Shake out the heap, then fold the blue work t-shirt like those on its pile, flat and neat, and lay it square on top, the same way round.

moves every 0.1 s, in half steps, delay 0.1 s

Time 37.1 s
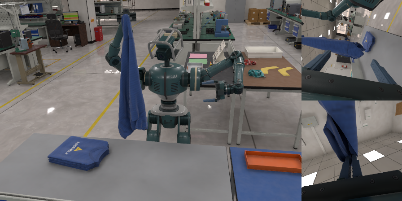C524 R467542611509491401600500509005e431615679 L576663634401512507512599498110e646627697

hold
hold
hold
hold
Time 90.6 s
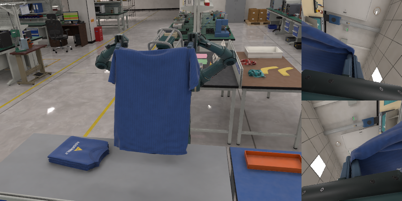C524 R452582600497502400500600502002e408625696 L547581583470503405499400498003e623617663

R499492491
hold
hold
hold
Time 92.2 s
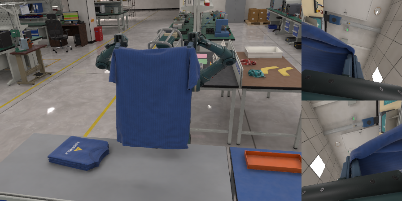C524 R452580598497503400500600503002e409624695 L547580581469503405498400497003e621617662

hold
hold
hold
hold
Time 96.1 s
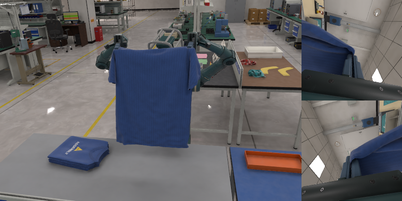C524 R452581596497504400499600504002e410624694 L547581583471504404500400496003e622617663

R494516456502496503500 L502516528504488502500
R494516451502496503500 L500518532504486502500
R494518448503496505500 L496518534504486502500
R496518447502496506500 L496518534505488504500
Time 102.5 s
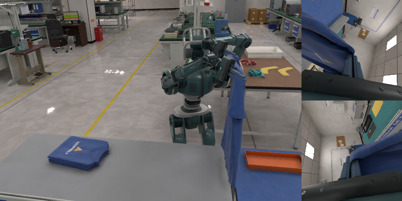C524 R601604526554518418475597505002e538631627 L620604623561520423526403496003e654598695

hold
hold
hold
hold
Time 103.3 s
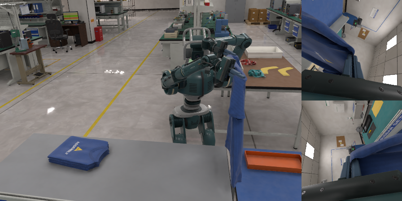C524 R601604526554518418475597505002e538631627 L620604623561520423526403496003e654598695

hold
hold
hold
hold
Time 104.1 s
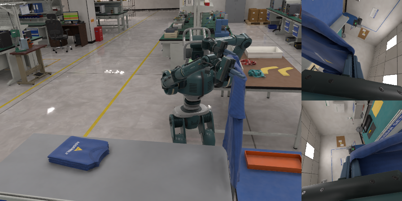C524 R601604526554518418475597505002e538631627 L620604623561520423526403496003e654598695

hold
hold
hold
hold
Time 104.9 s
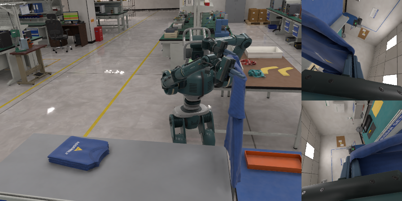C524 R601604526554518418475597505002e538631627 L620604623561520423526403496003e654598695

hold
hold
hold
hold
hold
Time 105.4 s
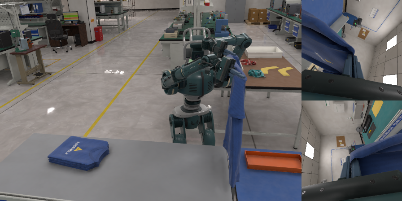C524 R601604526554518418475597505002e538631627 L620604623561520423526403496003e654598695

hold
hold
hold
hold
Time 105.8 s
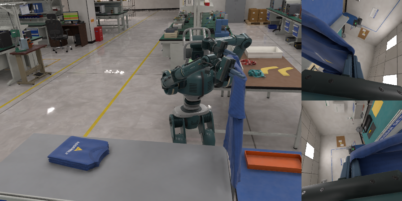C524 R601604526554518418475597505002e538631627 L620604623561520423526403496003e654598695

hold
hold
R497508502499500503500 L497506502501500502500
R495516503502500506500 L495516503502498506500
R488528503502500511500 L489528505502498511500
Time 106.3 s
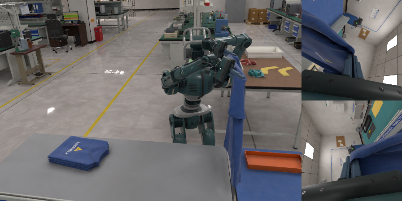C524 R601605527554519418473596505002e536631627 L619605623561521424527404495003e654598695

R486538507503498515500 L486536507505498514500
R481546508505498518500 L481544508505498518500
R478552510506498520500 L478550507506496520500
R475554512505496521500 L474552508506496520500e486504483
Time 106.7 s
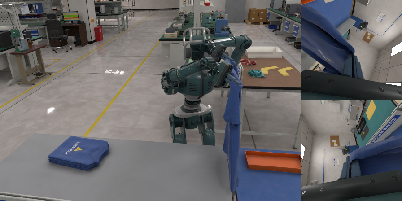C524 R598613528552528419463592508002e529633625 L616614625559530425538408493003e653599692

R471554510506496523500 L471550507506496520500e482498495
R468552510506498523500 L470550508506496520500e479494502
R468548510505498521500 L467548508506498520500e479498495
R464546507503500519500 L462544508506498520500e480504485
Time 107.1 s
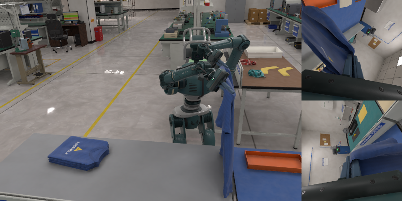C524 R591625530548538421448585510002e519636624 L609625626556542429551415490003e649599690

R461544507505500518500 L460544508508496519500e479508480
R460542508505500518500 L460542508507496517500e479508480
R458542509505498518500 L460542508507498517500e479508480
R458540509503498519500 L458540509505498518500
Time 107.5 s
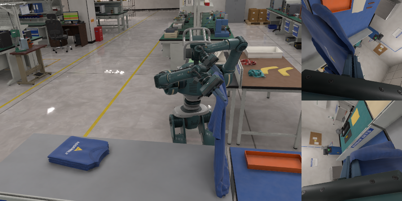C524 R583634532543547423437577512002e511638624 L601634628552553433563423488003e644600686

R458540509505500518500 L456538510505498518500
R457540507505500518500 L456538510507498517500
R457540507505500518500e470502508 L458538509507496517500
R458540509505500518500 L457540507508496519500
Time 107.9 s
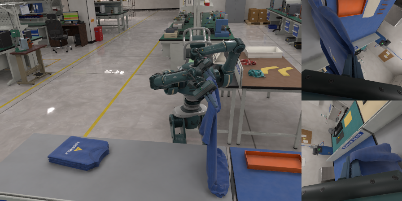C524 R573643533536555425427567514002e504640624 L591643630545562436573433486003e639602682

R458538509503498519500 L457540507508498519500
R457540507505498521500 L458540509508498519500
R457540507506500520500 L458540509509498520500
R458540509506500520500 L458540509509498520500
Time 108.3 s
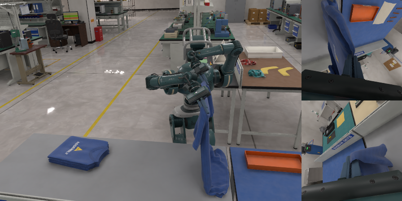C524 R564652535528562427418555515002e498641626 L582652631537572441582445484003e635605677

R458540509507500522500 L456540510509498520500
R455540509507498522500 L455540509509498520500e484514484
R455540509505498521500 L457538507509498520500e486514486
R458540509505500521500 L458538509511498519500
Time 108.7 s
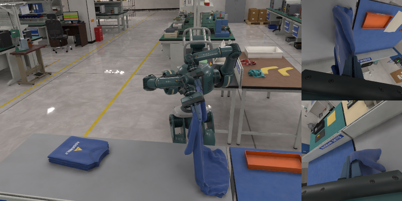C524 R554661537518569430410541517002e493643627 L572661633527581447590459483003e631609673

R458540509507500522500 L456540510512498521500
R457538507507500522500e487502506 L458540509510498522500
R457540507505500521500e486500507 L458540509507498522500
R458540509505500521500 L458540509507500522500e494530473
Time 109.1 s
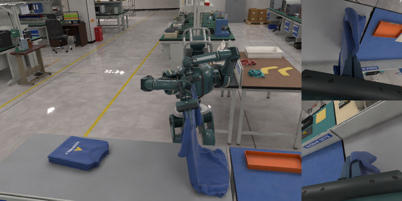C524 R544669539507574433405525518002e489644629 L563669635514588454595475482003e629613668

R458540509506500523500 L458540509507500522500
R460542508506500523500 L460540508508500523500
R460542508504500524500 L460542508508500523500
R460540508504500524500 L460542508507500522500
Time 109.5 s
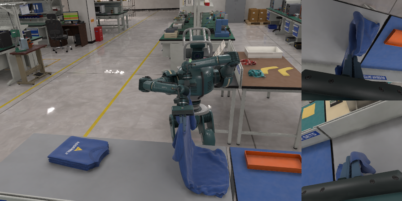C524 R535679541494576436402508519002e486645630 L553678637500591459598492481003e628619663

R460540508506500523500 L461540507507500522500
R464538507505500521500 L466536506506500520500
R470532506504500517500 L471530507505500518500
R479522505503500512500 L477522506505500514500
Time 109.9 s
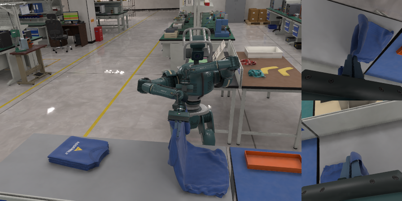C524 R527687542481576438402491519002e484648630 L545687638486592464598508482003e627625659

R486516505501500509500 L485516503503500508500
R494508502 L492508503501500504500
L498502501
hold
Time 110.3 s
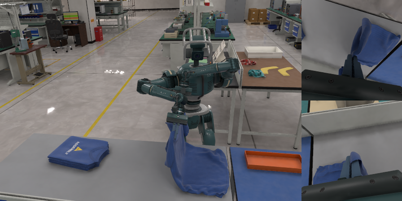C524 R524690543478576439403486519002e484649631 L542690639481592465597514482003e626628657

hold
hold
hold
hold
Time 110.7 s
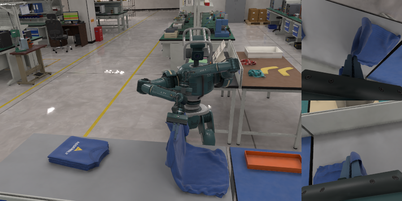C524 R524690543478576439403486519002e484649631 L542690639481592465597514482003e627628657

hold
hold
hold
hold
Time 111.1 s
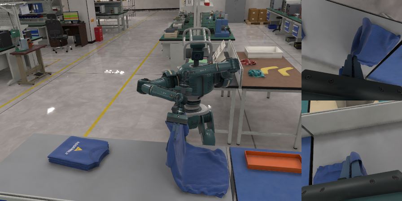C524 R524690543478576439403486519002e484649631 L542690639481592465597514482003e627628657

hold
hold
hold
hold
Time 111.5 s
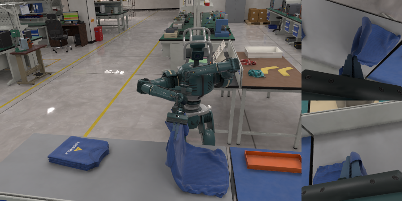C524 R524690543478576439403486519002e484649631 L542690639481592465597514482003e627628657

hold
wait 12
B500499500
R504500499 L503500501
R506500498 L506500501 B499498500
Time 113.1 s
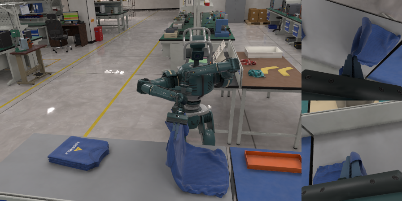C524 R524690543478576439403486519002e483649631 L542690639481592465597514482003e627628657

R507500500 L510500501 B499497499
R508500502 L510498501 B499496499
R510500501 L509500499 B499495499
R513500498501498502500 L512500499 B499494500
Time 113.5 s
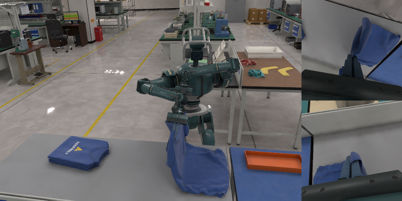C524 R524690543478576439403486519002e483648630 L543690639481592465597514482003e627628657

R516500499 L514500500 B499493499
R519500499 L516500502 B499493499
R519500499 L517500500 B498492499
R520500501e514490495 L520498501 B498492499
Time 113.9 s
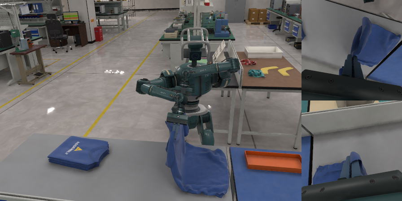C524 R524690543478576439403486518002e482648629 L542690639480592465597514482003e627628656

R522500500 L520498501 B498491499
R524498500 L522498500e519492504 B498490498
R526500499 L524500500 B498489498
R526500499 L524500500500498500500 B498489498
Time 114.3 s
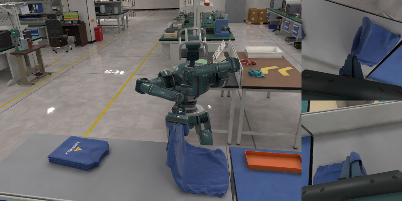C524 R525690543477576439403486518002e481647628 L543690639480592466597514481003e627627656

R528500498500498500500 L526502499 B497488499
R531500499 L529500500 B497487499
R530498502 L528500503 B497487498
R532498500 L529498500 B497487498
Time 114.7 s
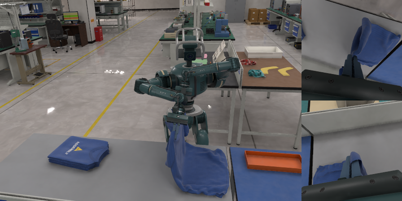C524 R525690543478576439403486518002e480646626 L543690639480592465597514482003e627627656

R533500499 L531498499500498500500 B497486498
R536500500 L532500500 B497485498
R535500498500498500500 L532500500 B497485498
R536500500 L534500501 B497485498
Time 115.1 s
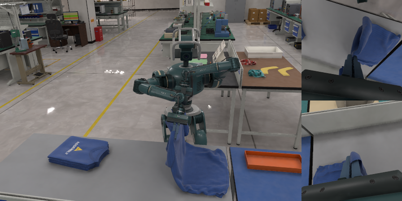C524 R525690543477576439403486519002e478646624 L543690639480592465597514482003e627627656

R539500500 L536500500 B497485498
R539500500 L536500500500498500500e534498511 B497484498
R538500499 L534500501e533496514 B496484497
R538500499498498501500 L534498501 B496483497
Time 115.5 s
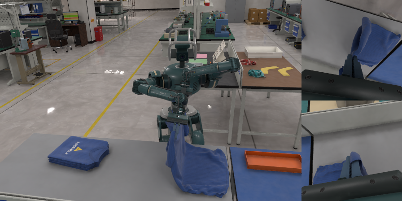C524 R525690543478576439403486519002e477646622 L543690639480592465597514482003e627627657

R539498500 L537498501 B496483498
R540498499500498500500 L537500501 B497483498
R540500499e535494495 L539500500502498499500 B497484498
R540502499 L538500499 B497484498
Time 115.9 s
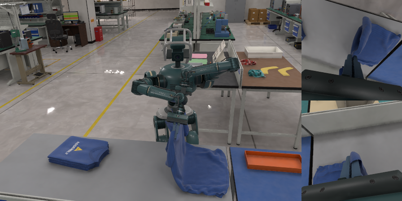C524 R525690543478576439403486518002e476646621 L543690639480592465597514481003e627628659

R540500499 L537500501500498500500 B496483498
R540500499500498500500 L537500501 B496483497
R539500500 L536500500 B496483497
R540500499 L536500500 B497483498
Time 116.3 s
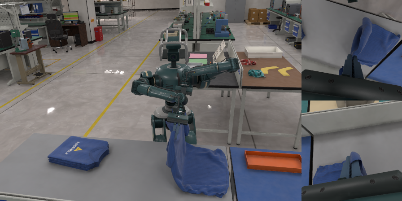C524 R525690543478576439403486518002e476646621 L543690639481592465597513482003e627629662

R540500499 L537500501501498502500 B497484498
R539498500498498501500 L537500501 B497484498
R539498500 L536498500 B496484498
R538500499 L534498501 B496484498
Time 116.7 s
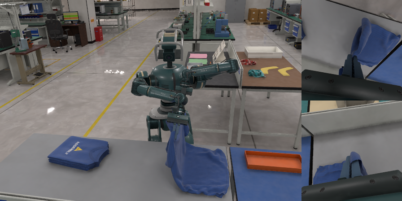C524 R525690543478576439403486518002e476647621 L543690639480592466597514482003e628632665

R536500500 L534500501e528504524 B497484497
R536500500500498500500 L534500501500498500500 B497485497
R535500498 L532498500 B497485498
R535500498 L532500500 B497486498
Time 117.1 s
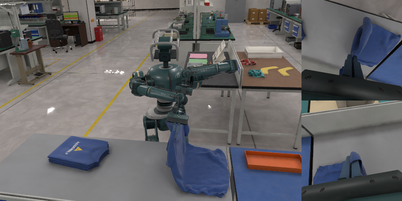C524 R525690543478576439403486518002e476648621 L543690639480592466597514482003e627633669

R533500499 L530500502 B497486498
R532500500 L529500500 B497487498
R532498500 L527498501500498500500 B497487499
R531498499500498500500 L527500501 B497488499
